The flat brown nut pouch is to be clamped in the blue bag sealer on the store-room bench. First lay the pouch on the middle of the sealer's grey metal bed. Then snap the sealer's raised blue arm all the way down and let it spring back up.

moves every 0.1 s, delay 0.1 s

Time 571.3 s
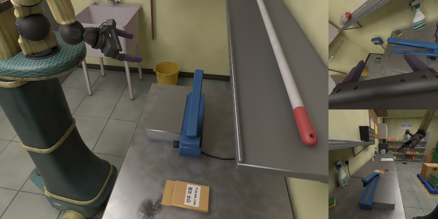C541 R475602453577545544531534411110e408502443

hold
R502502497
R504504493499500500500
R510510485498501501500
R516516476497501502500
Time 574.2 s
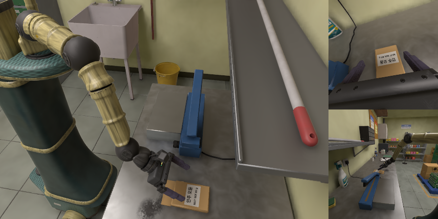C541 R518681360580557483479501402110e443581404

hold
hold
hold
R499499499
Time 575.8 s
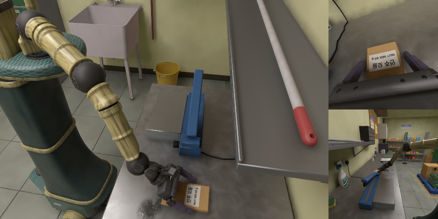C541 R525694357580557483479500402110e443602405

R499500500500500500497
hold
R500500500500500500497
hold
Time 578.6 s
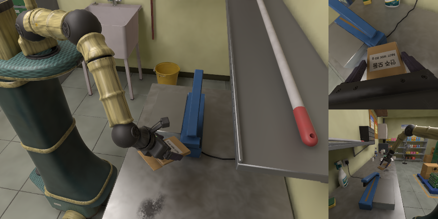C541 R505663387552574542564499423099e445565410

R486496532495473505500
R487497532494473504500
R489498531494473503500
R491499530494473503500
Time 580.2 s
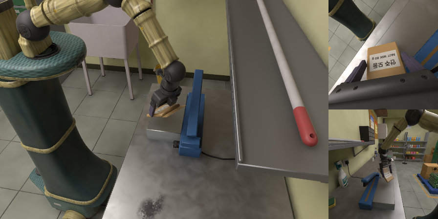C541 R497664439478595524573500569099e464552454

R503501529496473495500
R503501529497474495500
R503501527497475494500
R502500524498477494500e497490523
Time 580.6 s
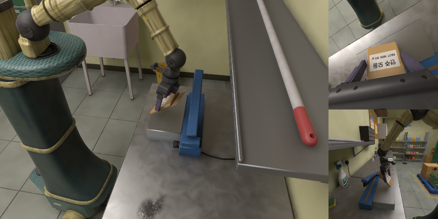C541 R499665451479597509540500592099e465549467

R501499518499483496500
R501499511499490497500
R500500505500495499500
hold
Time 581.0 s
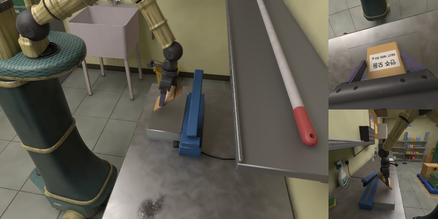C541 R499665458483599503518500598099e464546474

hold
hold
R502505499500501499500
R505513499500500497500
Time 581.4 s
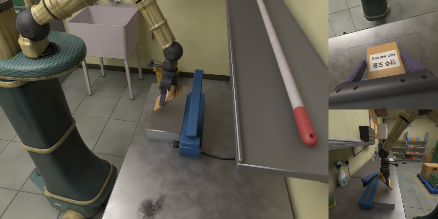C541 R499665458483598503517500598099e464546474

R508521499499500496500
R510526499499500495500
R513525499499500495500
R516521498499500494500
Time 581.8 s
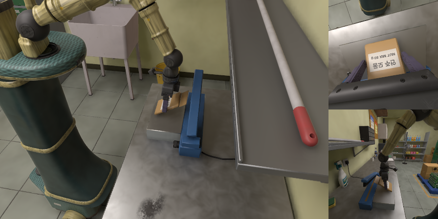C541 R503675458488599502517500599099e466551473

R519513496499500494500
R519507496500500495500
R517504497500500495500
R514502498500500496511
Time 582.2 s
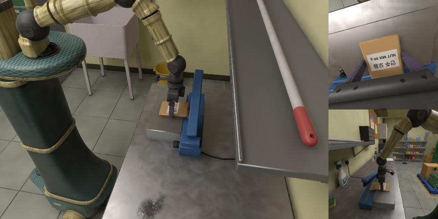C541 R511680456496600501517500598099e469558472

R508501499
hold
hold
hold
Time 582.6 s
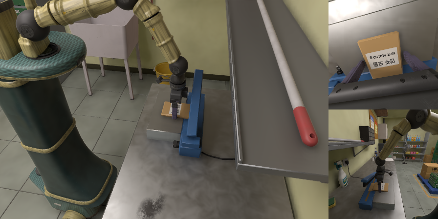C541 R514681456498600501517500599110e469560471

hold
R500492500499500497500
R500483501498500493460
R501473505498500489460
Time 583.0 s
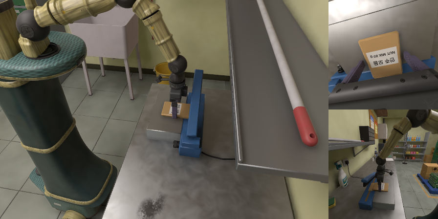C541 R514678456501600500517500598110e469558471

R503465509498500485460
R506462512497500483460
R507462515497500483460
R508462517497500483461
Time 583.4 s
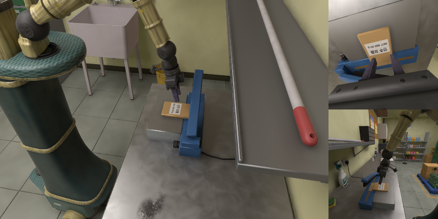C541 R516664460524597496517500599029e462542473

R508462517497500483500
R508462517497500483500
R509462516497500483500
R512463516497500483500
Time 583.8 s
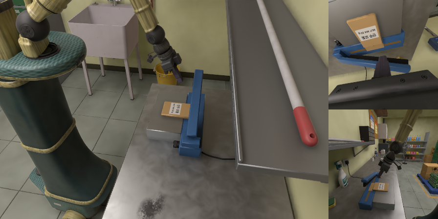C541 R520647467548587491517500599000e454529476

R516466515497500483500
R525474512498500484500
R534483508498500485500e506508502
R537499504498501488500e515519501
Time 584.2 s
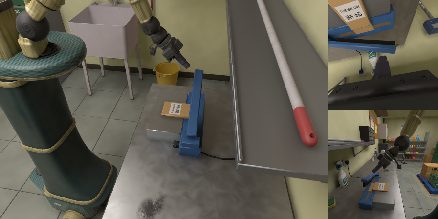C541 R529634473568572488517500599000e449523479

R533514502499501492500
R520528503499500496500
R507538504
R500544508
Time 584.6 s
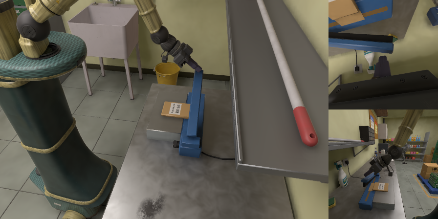C541 R541642474575565486518500598000e457534480

R500551510
R501562515501499502500
R501561515
R498550510
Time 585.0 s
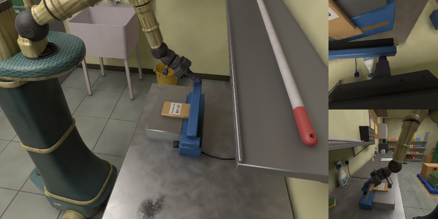C541 R542659477578561485518500598000e465549481

R496540504
R497530501
hold
hold
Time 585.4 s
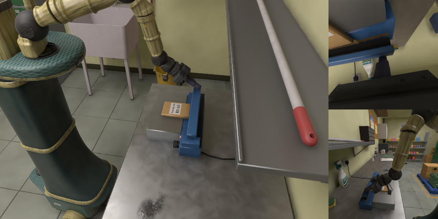C541 R542666479579560486518500598000e468558482

hold
R496511499
R496499498
R496485496
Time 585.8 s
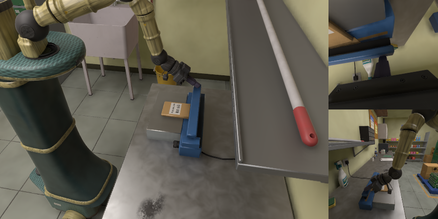C541 R542663479579560486518500598000e468557482

R497473496
R497467495
R496465496
R493463497
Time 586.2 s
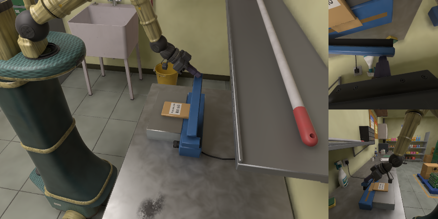C541 R541646475578561486518500598000e462542481

R486464500501499504540
R472464501500500501540
R459474502500500501540
R465485502500500501540
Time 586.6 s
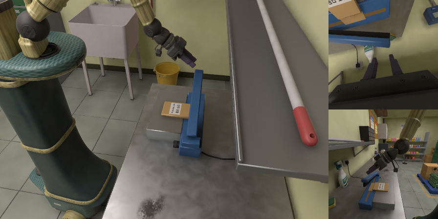C541 R532631476576564487517500598045e451527481

R477491503500500500540
R488496502500500500537
hold
hold
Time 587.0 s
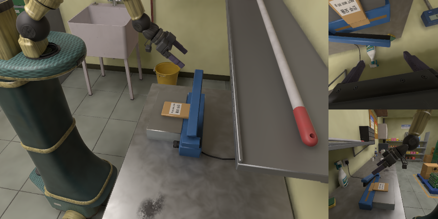C541 R523627477576564487517500598110e445519481

hold
hold
R499500502
hold
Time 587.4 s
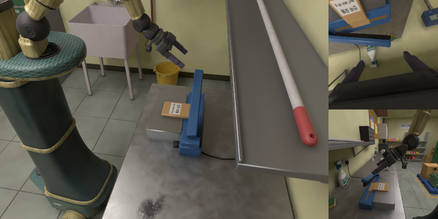C541 R523628477576564487518500598110e445519481

hold
hold
hold
hold
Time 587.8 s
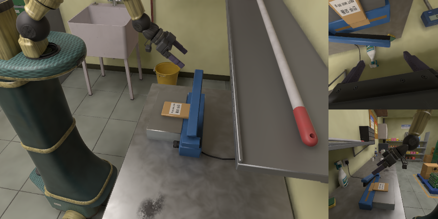C541 R523628477576564487517500598110e445519481

hold
hold
hold
hold
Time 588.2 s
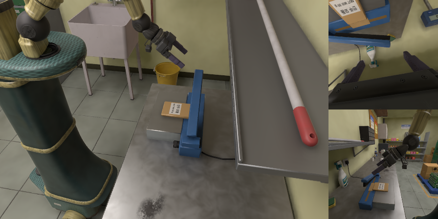C541 R523628477576564487517500598110e445519481

R499499500
hold
R500500500
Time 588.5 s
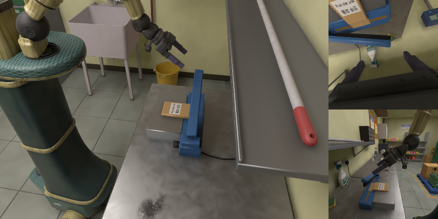C541 R523627477576564487518500598110e445519481

R501501501
hold
R500499501
R500499500
hold
hold
R499500499
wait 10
R499499500
done
